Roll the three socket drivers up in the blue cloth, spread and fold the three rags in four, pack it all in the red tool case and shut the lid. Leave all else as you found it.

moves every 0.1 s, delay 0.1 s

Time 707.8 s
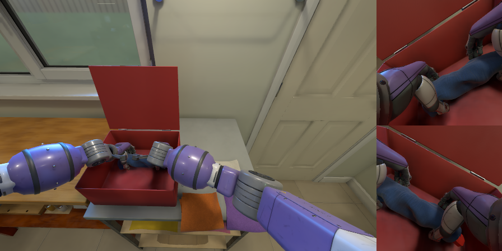C542 R463644351484599502501498600069t515504624i521588625m504589625r488589622e537589289 L429644351508600500499500400063t515492624i521414626m504414625r487414621e386564270 E500542

R500492500 L500492500t500501500
R500490499 L500491499
R500489499t500501500i500499500r500498500 L500489499
R500485499m500499500r500499500 L500485499i500501500r500501500
R500480499t500503500i500497500m500497500r500497500 L500480499t500498500m500502500r500502500
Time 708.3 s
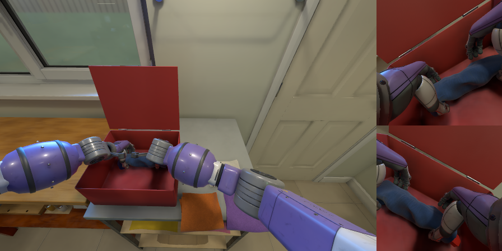C542 R463640351484599502501498600070t515504624i521589625m504589625r488589622e538588290 L429640350508600500499500400066t515493624i521413626m504413625r487412621e385562269 E500542

R500475499500500499500t500504500i500498500m500499500r500495500 L500475499t500496500i499500500m500501500
R500473498t500509500i500496500m500498500r500495500e503490508 L500473498t500492500i500502500m500502500r500502500e493484498
R500474498500500499500t500501500i500499500m500499500r500498500 L500474498t500499500i500499500m501500500
R501479498500500499500t500504500i500497500m500497500r500496500 L499478499t500497500i500502500m500502500
R501489499t500499500i500499500r500501500 L500489499t500503500
